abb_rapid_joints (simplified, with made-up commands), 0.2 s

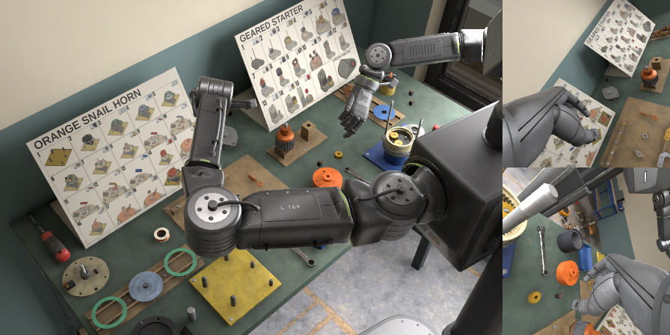R joints 82 34 -99 87 129 -60 -118, 487 -34 130, 25 36 -90, -82 57 1, 21, tips 12 16 104, 13 63 106, 6 36 63, -8 34 55, -18 33 50. L joints 100 74 -94 107 81 -59 21, 533 326 271, 0 0 -100, -97 26 0, 14, tips 13 -21 104, 13 -58 106, 5 -37 62, -8 -34 55, -18 -33 49. Torso joints 769. Base. Camera -325 705 1164, 59 -32 -74, -49 -87 -1
T_ROB_R: MoveAbsJ [82.4,33.6,-99.5,86.6,129.2,-59.8,-117.6], v10, fine, tool0;
T_ROB_R: g_MoveTo 21.1;
T_ROB_R: Set_thumb [12.5,15.8,104.5];
T_ROB_R: Set_index [13.0,63.1,105.7];
T_ROB_R: Set_middle [5.6,36.1,62.6];
T_ROB_R: Set_ring [-7.9,33.8,55.4];
T_ROB_R: Set_little [-17.9,32.6,49.6];
T_ROB_L: MoveAbsJ [99.8,74.1,-94.2,107.4,81.4,-59.3,21.2], v10, fine, tool0;
T_ROB_L: g_MoveTo 14.0;
T_ROB_L: Set_thumb [13.0,-20.7,104.5];
T_ROB_L: Set_index [12.9,-57.8,105.8];
T_ROB_L: Set_middle [5.4,-36.8,61.9];
T_ROB_L: Set_ring [-8.1,-34.2,55.0];
T_ROB_L: Set_little [-18.0,-33.2,49.5];
Set_torso [769.2];
Set_base [0.0,0.0,0.0];

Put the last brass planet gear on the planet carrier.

T_ROB_R: MoveAbsJ [81.1,33.5,-99.7,86.2,128.4,-58.9,-118.3], v60, fine, tool0;
T_ROB_R: Set_thumb [12.7,16.4,104.5];
T_ROB_R: Set_index [13.0,63.2,105.7];
T_ROB_R: Set_middle [5.6,36.1,62.7];
T_ROB_R: Set_little [-17.8,32.6,49.7];
T_ROB_L: MoveAbsJ [99.9,74.0,-94.2,107.4,81.3,-59.4,21.3], v10, fine, tool0;
T_ROB_L: g_MoveTo 14.3;
T_ROB_L: Set_thumb [13.2,-20.8,104.7];
T_ROB_L: Set_index [12.9,-57.5,105.8];
T_ROB_L: Set_middle [5.4,-36.9,62.1];
T_ROB_L: Set_ring [-8.2,-34.2,54.6];
T_ROB_L: Set_little [-17.7,-33.3,48.8];
Set_base [0.0,0.1,0.0];
